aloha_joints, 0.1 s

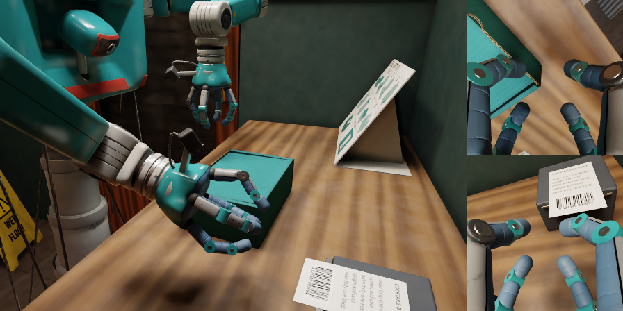R joints 77 47 -116 106 -15 -66 -78, 562 -206 110, 93 13 -35, -25 -50 -83, 40, tips 0 -27 123, 26 0 123, 0 26 123, -26 0 123. L joints 84 42 -85 117 85 -77 98, 356 98 155, 0 -1 -100, -100 -10 0, 48, tips 0 31 123, 31 0 123, 0 -31 123, -31 0 123. Torso joints 479. Base. Camera 676 -546 340, -36 87 -35, 92 38 1
[1.474, 0.724, -1.489, 2.044, 1.479, -1.338, 1.718, 0.38, 0.000, 0.031, 0.123, 0.031, 0.000, 0.123, 0.000, -0.031, 0.123, -0.031, 0.000, 0.123, 1.340, 0.826, -2.019, 1.859, -0.262, -1.152, -1.358, 0.31, 0.000, -0.027, 0.123, 0.026, 0.000, 0.123, 0.000, 0.026, 0.123, -0.026, 0.000, 0.123, 0.479, 0.000, 0.000, 0.000]

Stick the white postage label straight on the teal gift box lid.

[1.474, 0.724, -1.489, 2.043, 1.479, -1.338, 1.719, 0.39, 0.000, 0.031, 0.123, 0.031, 0.000, 0.123, 0.000, -0.031, 0.123, -0.032, 0.000, 0.123, 1.251, 0.845, -2.101, 1.642, -0.723, -1.086, -1.259, 0.40, 0.000, -0.032, 0.123, 0.032, 0.000, 0.123, 0.000, 0.032, 0.123, -0.032, 0.000, 0.123, 0.479, 0.000, 0.000, 0.000]
